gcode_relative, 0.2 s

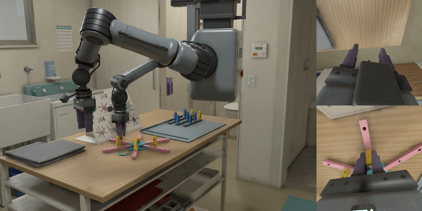R 539 -179 53, 0 0 -100, -22 -98 0, 19. L 495 235 207, 0 0 -100, -85 53 0, 59. Base. Camera -199 1309 542, 32 -93 -20, -94 -33 -1

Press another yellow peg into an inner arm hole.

T1 G91 G1 X0.0 Y0.0 Z0.8 A0.0 B0.0 C0.0 S29.6
